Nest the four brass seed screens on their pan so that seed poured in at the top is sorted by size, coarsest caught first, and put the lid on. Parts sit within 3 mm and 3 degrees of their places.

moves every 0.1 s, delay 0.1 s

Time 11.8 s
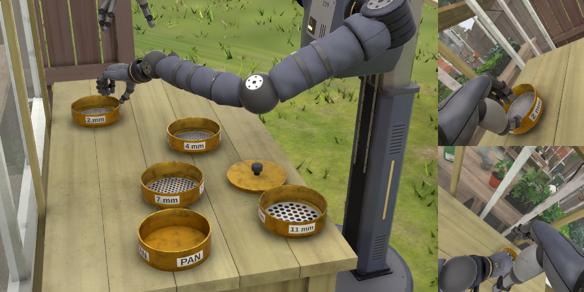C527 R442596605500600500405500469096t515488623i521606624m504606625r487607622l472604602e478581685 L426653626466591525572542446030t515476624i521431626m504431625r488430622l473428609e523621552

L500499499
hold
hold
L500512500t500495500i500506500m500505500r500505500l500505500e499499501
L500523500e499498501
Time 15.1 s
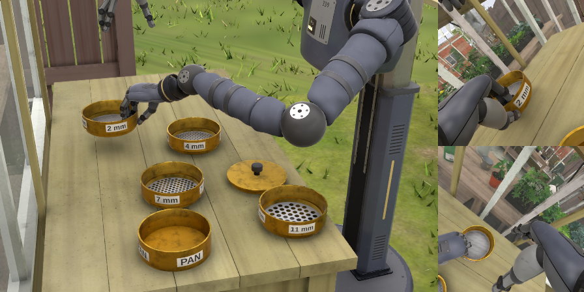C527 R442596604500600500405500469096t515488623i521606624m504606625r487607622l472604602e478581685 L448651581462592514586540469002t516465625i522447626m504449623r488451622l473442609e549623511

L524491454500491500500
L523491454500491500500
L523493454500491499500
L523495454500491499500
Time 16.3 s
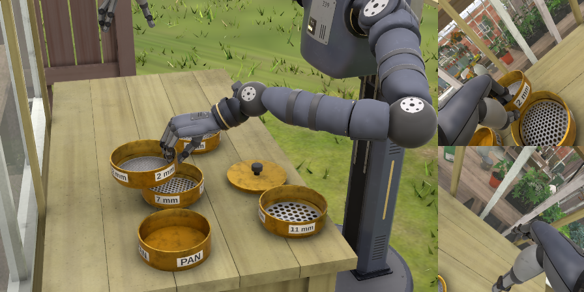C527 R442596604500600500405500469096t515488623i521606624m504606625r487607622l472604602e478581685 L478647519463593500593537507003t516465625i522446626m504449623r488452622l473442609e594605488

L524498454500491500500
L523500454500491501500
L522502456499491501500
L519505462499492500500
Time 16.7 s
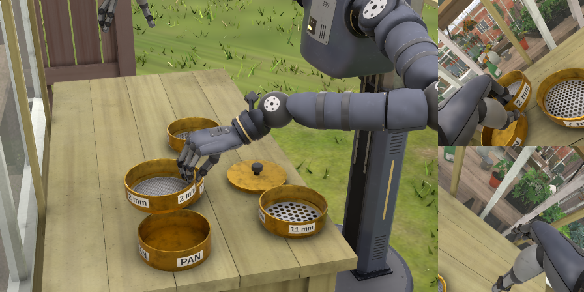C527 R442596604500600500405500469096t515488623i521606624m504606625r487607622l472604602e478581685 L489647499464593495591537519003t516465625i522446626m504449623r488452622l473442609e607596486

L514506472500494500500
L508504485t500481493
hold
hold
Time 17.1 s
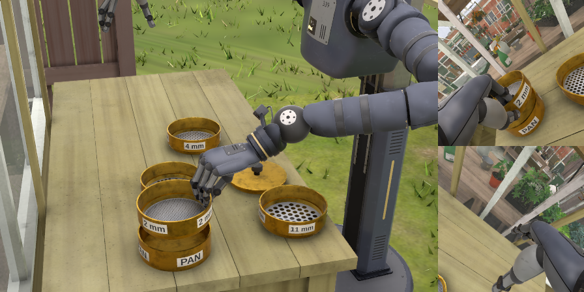C527 R442596604500600500405500469096t515488623i521606624m504606625r487607622l472604602e478581685 L494649489465593493590536526003t516465625i522446626m504449623r488452622l473442609e610593487

hold
hold
L500498500499500501500
L500497500
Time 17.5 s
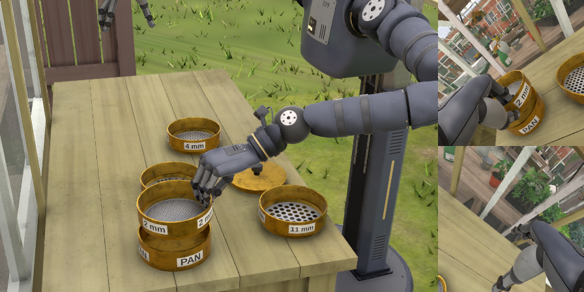C527 R442596604500600500405500469096t515488623i521606624m504606625r487607622l472604602e478581685 L494649489465593492590536526002t516465625i522446626m504449623r488452622l473442609e610593487

L500497501
hold
hold
hold
L499504499501500499500
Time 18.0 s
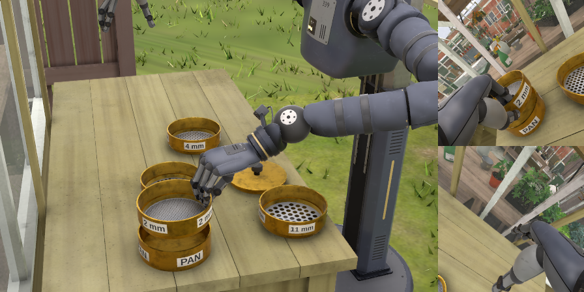C527 R442596604500600500405500469096t515488623i521606624m504606625r487607622l472604602e478581685 L494649489465593492590536526002t516465625i522446626m504449623r488452622l473442609e610593487

L498510497502500497500r501505497
L498511497501500497500
L499508499
L500507499498500502500
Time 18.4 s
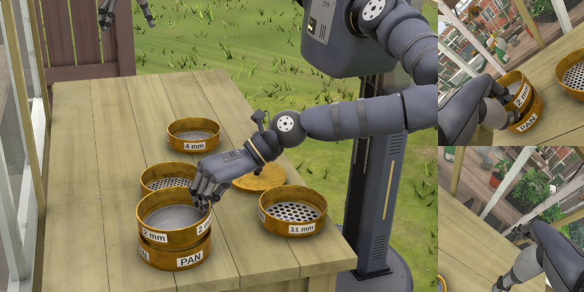C527 R442596604500600500405500469096t515488623i521606624m504606625r487607622l472604602e478581685 L493654488469595495591532526002t516465625i522446626m504449623r488452622l473442609e608596487

L500507500497500504500
L501508501497500505500
L502508501497500505500
hold
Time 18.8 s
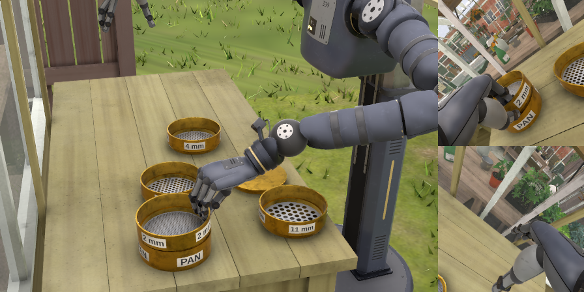C527 R442596604500600500405500469096t515488623i521606624m504606625r487607622l472604602e478581685 L493658488464593491589537525002t516465625i522446626m504449623r488452622l473442609e609598487

hold
L500499501
hold
L500500501500500500500t500486496i499508498r500503498
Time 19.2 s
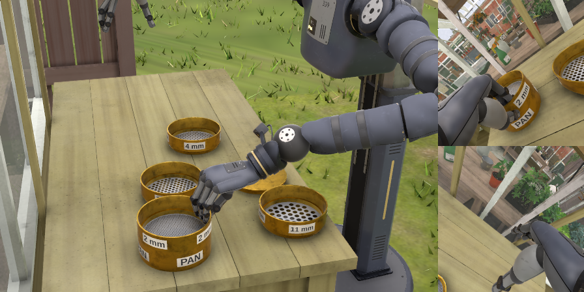C527 R442596604500600500405500469096t515488623i521606624m504606625r487607622l472604602e478581685 L493658488463592491589538525002t516465625i522446626m504449623r488452622l473442609e609598487

L500499500t500495499i500503499r500501499
L500498500t500501500i500500499m500499500r500499500l500499500
L500496500t500502500i500499500m500497500r500498500l500497500
L500492500t500503499i500496500m500496500r500497500l500497500
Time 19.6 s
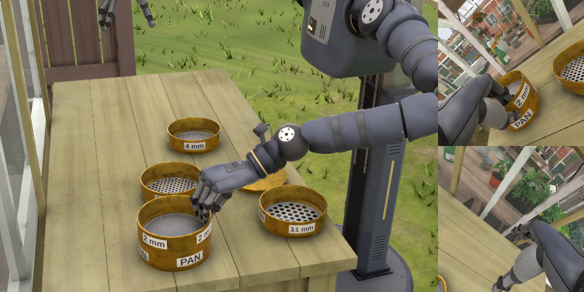C527 R442596604500600500405500469096t515488623i521606624m504606625r487607622l472604602e478581685 L493658488463593491589538525005t516467625i522446626m504449623r488451622l473442609e609598487

L500484500t500503499i500495500m500495500r501496500l500495500
L501477501t500510499i499486499m500487501r500480501l500489500
L501470508500502500500t499508500m500486501r500482501
L501468517500505500500t499505500m500489501r500489499l500493500
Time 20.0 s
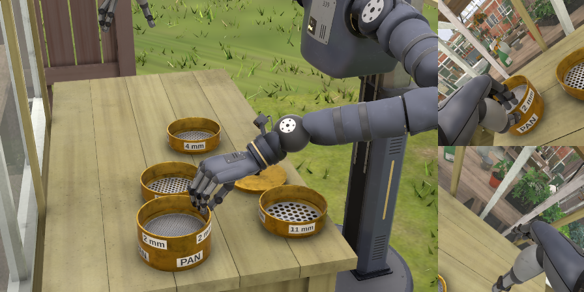C527 R442596604500600500405500469096t515488623i521606624m504606625r487607622l472604602e478581685 L493650489463592491589538525022t516474624i522436626m504439624r488438623l473433609e610594487

L502477530499510500500m500495501r500496499
L503490543500514501500t500499500
L503500548500515501500
L503504548500515500500
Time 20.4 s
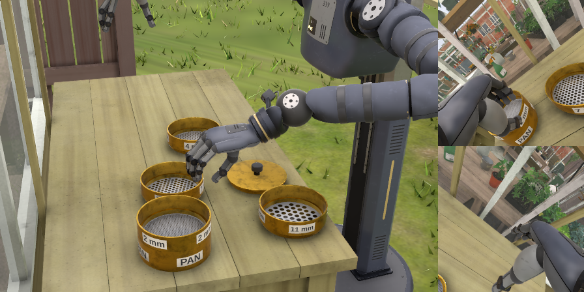C527 R442596605500600500405500469096t515488623i521606624m504606625r487607622l472604602e478581685 L494642504461592497591539510031t515476624i521430626m504431625r488430622l473428609e611592487

L503504549500516500500i500501500
L503504549500516501500
L503504549500516501500
L503505549501516501500e487511500
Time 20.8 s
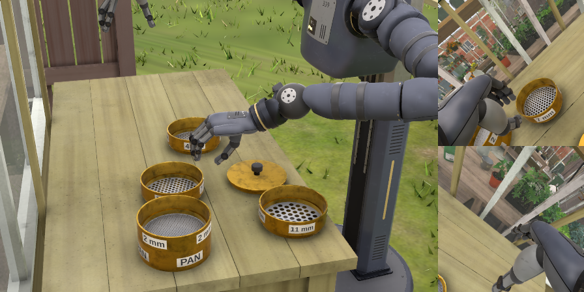C527 R442596604500600500405500469096t515488623i521606624m504606625r487607622l472604602e478581685 L495644525460592505591540488030t515476624i521431626m504431625r488430622l473428609e608596487

L503505548501515501500e485511500
L503504548500515500500
L503504549500516500500
L502505548501516501500
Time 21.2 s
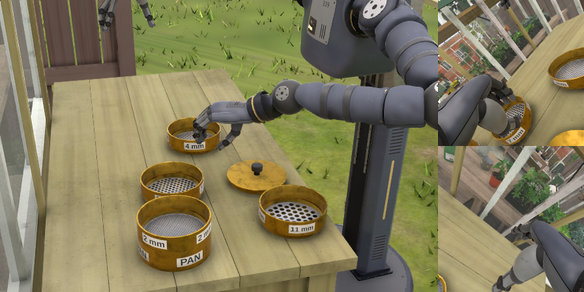C527 R442596604500600500405500469096t515488623i521606624m504606625r487607622l472604602e478581685 L497646547462591514585540467030t515476624i521431626m504431625r488430622l473428609e600602487

L502505548501515501500
L503505548500515501500
L503507548500515500500
L502509546501515500500
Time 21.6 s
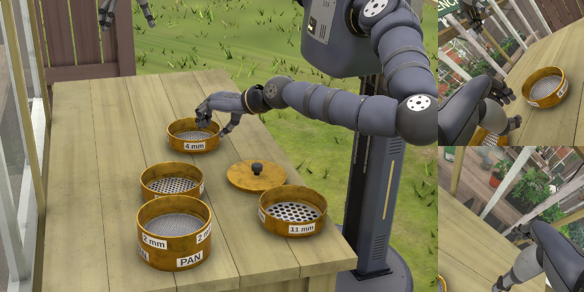C527 R442596604500600500405500469096t515488623i521606624m504606625r487607622l472604602e478581685 L498648569465591523575542448030t515476624i521431626m504431625r488430622l473428609e588611490

L502511538501513501500
L501510529500509501500
L501506516500505500500
hold
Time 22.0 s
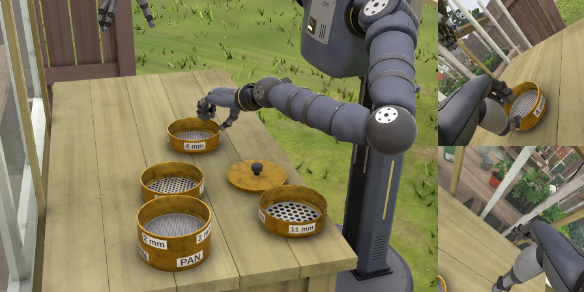C527 R442596605500600500405500469096t515488623i521606624m504606625r487607622l472604602e478581685 L499653584469591529565542437030t515475624i521431626m504431625r488430622l473428609e580616493

hold
hold
hold
L500511500t500497500i500505500m500504500r500504500l500504500
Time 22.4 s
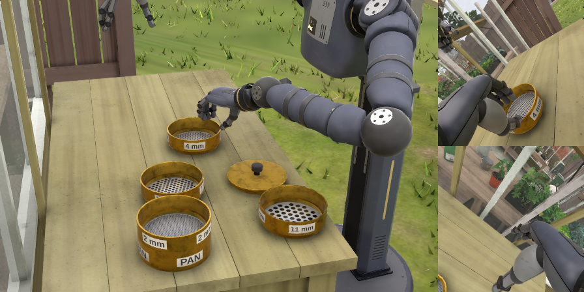C527 R442596604500600500405500469096t515488623i521606624m504606625r487607622l472604602e478581685 L499653584470591530564542436030t515475624i521431626m504431625r488430622l473428609e580616493

L500522500t500496500i500506500m500505500r500505500l500505500
L500528500t500496500i500506500m500505500r500505500l500505500
L500528499t500496500i500506500m500505500r500505500l500505500
L500521500t500497500i500506500m500505500r500505500l500504500
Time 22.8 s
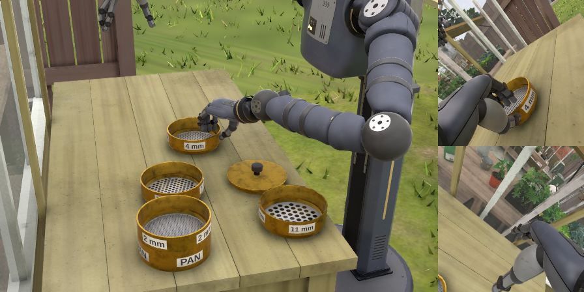C527 R442596604500600500405500469096t515488623i521606624m504606625r487607622l472604602e478581685 L499664584470591530565542436019t515471624i521438626m504437625r488436622l473434609e581620495

L500513500t500497500i500506500m500505500r500505500l500504500
L500507500t500497500i500507499m500505500r500505500l500504500
Lt500496500i500507499m500505500r500505500l500504500
Lt500496500i500501499m500505500r500505500l500504500
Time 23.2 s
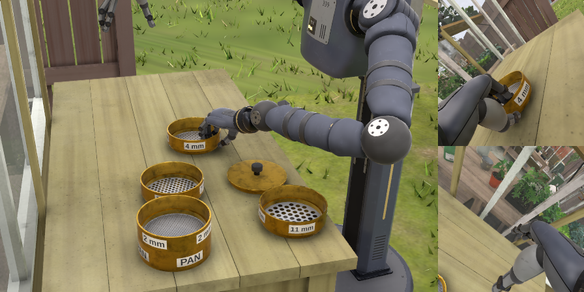C527 R442596605500600500405500469096t515488623i521606624m504606625r487607622l472604602e478581685 L498667584470591530564542436008t515467624i521445626m504443625r488443622l473439609e581622496

Lt500496500i500499500m500505500r500505500l500505500
Lt500499500i500501500m500501500r500507500
Lt500494498i500505499m500500499l500501500
Lt501489496i499508497m500501498l500502500
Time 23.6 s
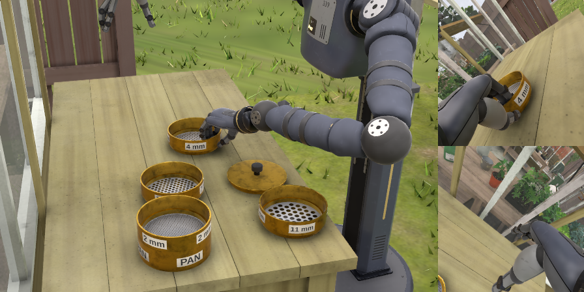C527 R442596605500600500405500469096t515488623i521606624m504606625r487607622l472604602e478581685 L499667584470591530564542436005t516466624i521445626m504447625r488450622l472442609e581622496

L500501500t501485495i499509497
L500500500i499508497m500502499
L500498500r500501499l500503499
L500494500r500503498
L500487500
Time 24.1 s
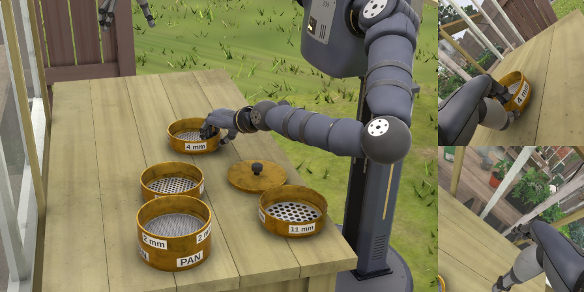C527 R442596604500600500405500469096t515488623i521606624m504606625r487607622l472604602e478581685 L499667584470591529565542436002t516465624i521446625m504449623r488451621l472443609e581621495

L500480498501499501500r500502499e500490495
L500473486500495500500
L499467471500490500500
L498466460500487500500
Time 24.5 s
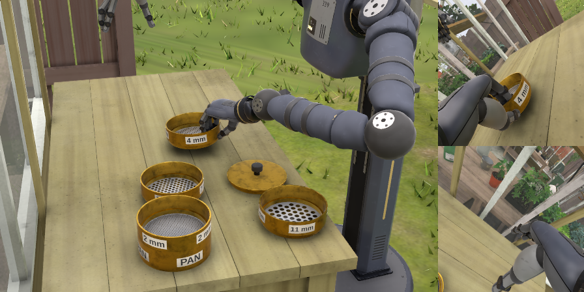C527 R442596605500600500405500469096t515488623i521606624m504606625r487607622l472604602e478581685 L498656578469591527570541441003t516465624i521445625m504449623r487452621l472443609e584615492

L498469455500486500500
L498475452500485500500
L498481450500484500500t499486495i500510497
L498485448500483499500
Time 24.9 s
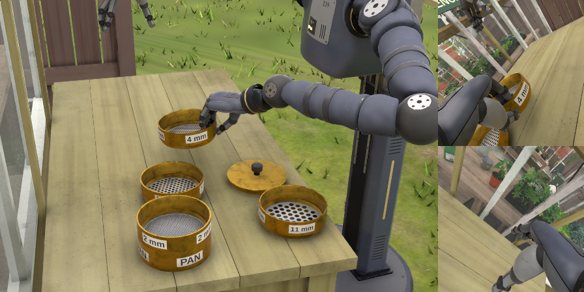C527 R442596604500600500405500469096t515488623i521606624m504606625r487607622l472604602e478581685 L497646557465592519582540459003t516465624i521445626m504449623r487452621l472444609e596604487

L497486448500483499500
L497487448500483499500
L497487448500483499500
L497488447499483500500
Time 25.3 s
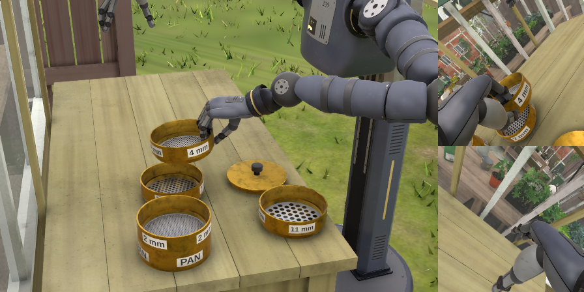C527 R442596604500600500405500469096t515488623i521606624m504606625r487607622l472604602e478581685 L496640533464593510591537481003t516465624i521446626m504449623r487452621l472444609e606595486

L497490447499483500500
L497494447500483499500
L497497447500483499500
L497499446500483500500
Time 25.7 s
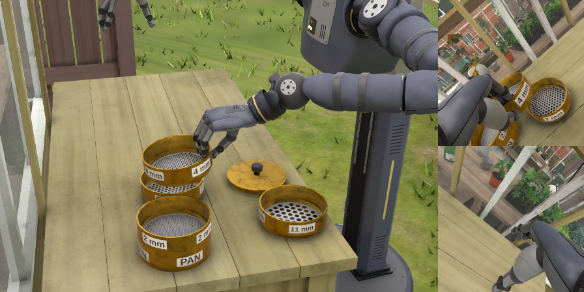C527 R442596604500600500405500469096t515488623i521606624m504606625r487607622l472604602e478581685 L494638509465594501594535505003t516466624i521446626m504449623r487452621l472444609e610591486

L497500448500483500500t498486495r501500500
L498504456499486499500
L499506468499490500500
L499504483500494501500
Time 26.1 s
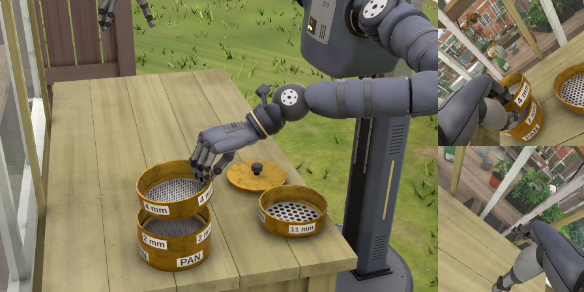C527 R442596604500600500405500469096t515488623i521606624m504606625r487607622l472604602e478581685 L494640490467594495591533525003t516466624i521446626m504449623r488451621l472444609e611591486

hold
hold
hold
L501498500498500501500
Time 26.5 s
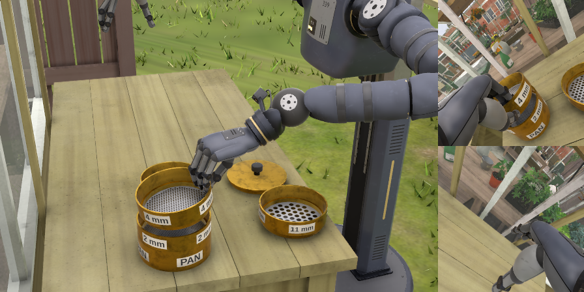C527 R442596604500600500405500469096t515488623i521606624m504606625r487607622l472604602e478581685 L493641489467594494590534527003t516466624i521446626m504449623r488451621l472443609e610591486

L500499500
L500504500497500504500
L500509501496500506500
L500511502497500505500
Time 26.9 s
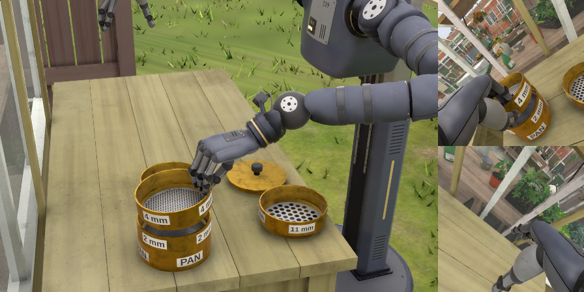C527 R442596604500600500405500469096t515488623i521606624m504606625r487607622l472604602e478581685 L493643488463592491589538526003t516466624i521447626m504449623r488451621l472443609e611592487

L499509501
L499508500498500503500
L500508500497500504500
L501508501497500504500
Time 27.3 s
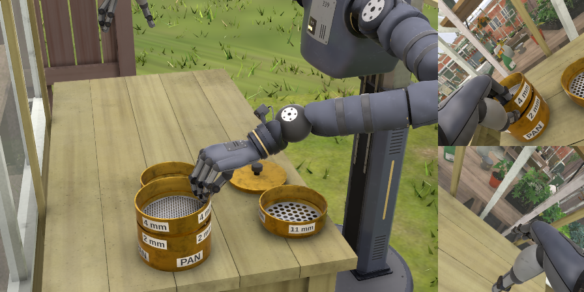C527 R442596604500600500405500469096t515488623i521606624m504606625r487607622l472604602e478581685 L493648488459590488587543525003t516466624i521447626m504449623r488451621l472443609e610594487

L502507501497500504500
L502503501
hold
hold
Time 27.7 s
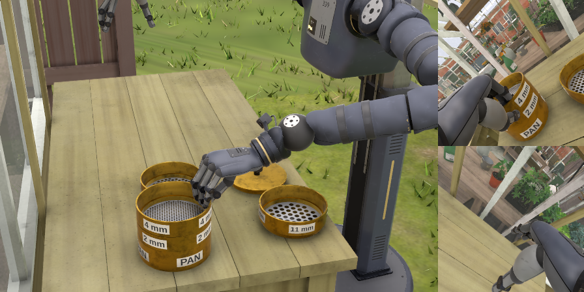C527 R442596604500600500405500469096t515488623i521606624m504606625r487607622l472604602e478581685 L493650488456589486586546524003t516466624i521447626m504449623r488451621l472443609e611595487

hold
L500499500500500500500t499493498i499504498l500501500
L500498500t500501500i500501500l500499500
L500495501t500502500i500498500m500498500r500498500l500498500
L500491501t500502500i500497500m500497500r500497500l500497500
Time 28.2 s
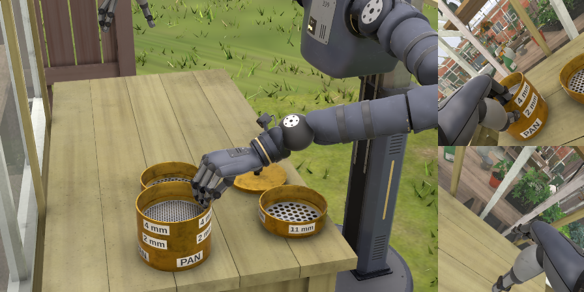C527 R442596604500600500405500469096t515488623i521606624m504606625r487607622l472604602e478581685 L493650488457589487586545524005t516468624i521446626m504449623r488451621l473443609e611594487

L500484501t500502500i500496500m500495500r500495500l500496500
L500478502t500507500i500489500m500490501r500492500l501493500
L500473511500503500500t500510500i500487500m500486502r500482501l499488500
L499473521500506500500t499506500l500492500
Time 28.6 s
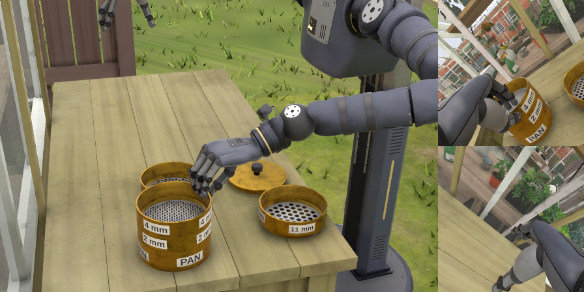C527 R442596604500600500405500469096t515488623i521606624m504606625r487607622l472604602e478581685 L493642489456589487586546523019t516473624i521438626m504440624r488444621l473436609e612591487

L499488535501509499500t499501500m500493501l500494500
L498506546501512498500r499497500
L497517550501513499500t500499500e488512499
L497520550501513499500
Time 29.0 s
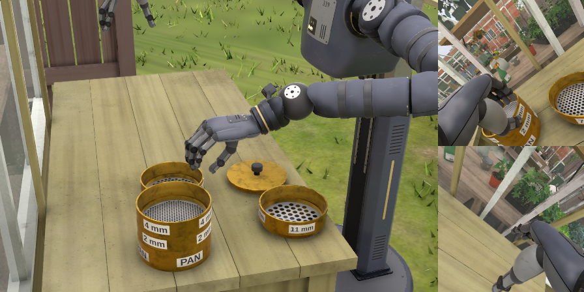C527 R443596605500600500405500469096t515488623i521606624m504606625r487607622l472604602e478581685 L492639506456590494589544510030t515476624i521431626m504431625r488431622l473428610e610593486

L498521549500513499500
L499524546500513499500
L498522538501510499500
L498519528501507499500
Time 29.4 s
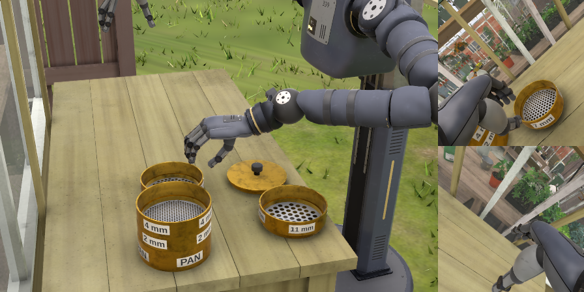C527 R442596605500600500405500469096t515488623i521606624m504606625r487607622l472604602e478581685 L491649527457590503590543493030t515476624i521431626m504431625r487431622l473428610e603602487

L500512515500504499500
hold
hold
hold
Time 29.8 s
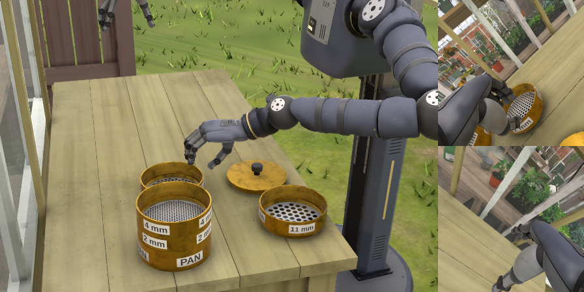C527 R442596604500600500405500469096t515488623i521606624m504606625r487607622l472604602e478581685 L491653533458591505590542489030t515476624i521431626m504431625r487431622l473428610e602604488

hold
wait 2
L500500499
hold
hold
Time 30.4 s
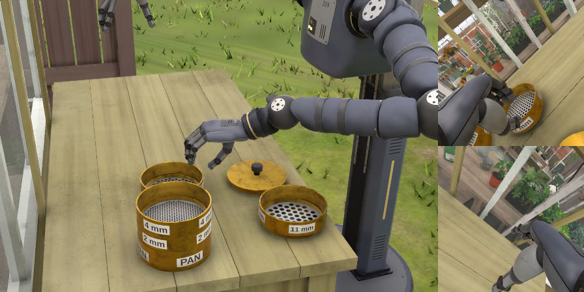C527 R442596604500600500405500469096t515488623i521606624m504606625r487607622l472604602e478581685 L491653532458591505590542489030t515476624i521431626m504431625r487431622l473428610e602604488

hold
L500511501t500495500i500506500m500505500r500506499l500505500
L500521501
L499527500t500495500i500506500m500505500r500506500
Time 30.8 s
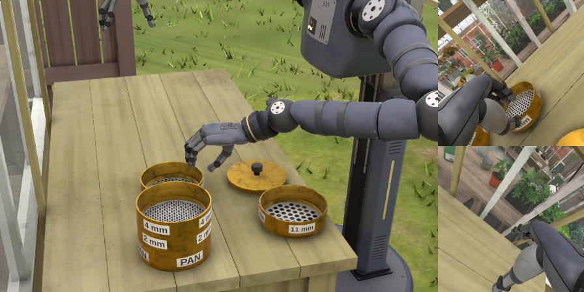C527 R442596605500600500405500469096t515488623i521606624m504606625r487607622l472604602e478581685 L491658532458591505590542489023t515473624i521435626m504434625r487435621l473432610e601607488

L499527500t500495500i500506500m500505500r500505500l500505500
L500522500t500496500i500506500m500505500r500505500l499505500
L501514500t500496500i500506500m500505500r500505500l500506500
L500506501t500496500i500506500m500505500r500505500l500506500
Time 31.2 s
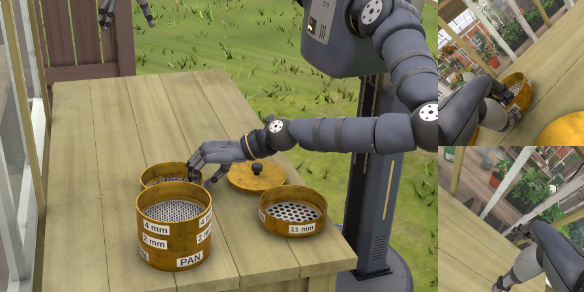C527 R442596604500600500405500469096t515488623i521606624m504606625r487607622l472604602e478581685 L491667532458591505590542489011t515468624i521442626m504440625r487441622l472437610e601612490

L500502501t500495500i500506500m500505500r500505500
Lt500495500i500501499m500505500r500505500l500500499
Lt500500499m500505500r500505500
Lt500495498i500506498m500501499r500506500l500501500
